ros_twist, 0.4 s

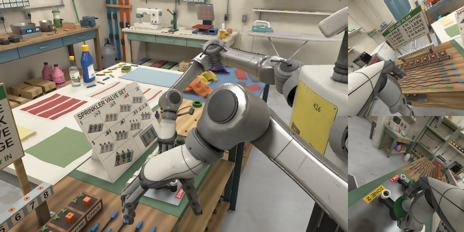R 539 -215 905, 0 0 -100, 26 96 0, 54, tips 13 15 134, 26 85 136, 7 85 136, -11 47 60. L 561 334 1178, 0 0 -100, -100 0 0, 104, tips 9 10 133, 25 -112 135, 6 -113 135, -11 -113 131. Base. Camera 560 716 1567, -4 -89 -46, -100 4 1

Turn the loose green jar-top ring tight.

right_twist: {linear: {x: -0.001, y: 0.001, z: 0.000}, angular: {x: 0.00, y: 0.01, z: 1.73}}
right_gripper: {position: 0.066}
right_thumb: {thumb_x: -0.003, thumb_y: -0.018, thumb_z: 0.000}
right_index: {index_x: 0.000, index_y: 0.019, index_z: 0.000}
right_middle: {middle_x: -0.001, middle_y: 0.022, middle_z: 0.000}
right_ring: {ring_x: 0.000, ring_y: -0.004, ring_z: 0.011}
left_twist: {linear: {x: 0.000, y: -0.001, z: 0.000}, angular: {x: 0.00, y: 0.00, z: 0.00}}
left_gripper: {position: 0.104}
left_thumb: {thumb_x: 0.000, thumb_y: 0.000, thumb_z: 0.000}
left_index: {index_x: 0.000, index_y: 0.000, index_z: 0.000}
left_middle: {middle_x: 0.000, middle_y: 0.000, middle_z: 0.000}
left_ring: {ring_x: 0.000, ring_y: 0.000, ring_z: 0.000}
cmd_vel: {linear: {x: 0.000, y: 0.000}, angular: {z: 0.000}}
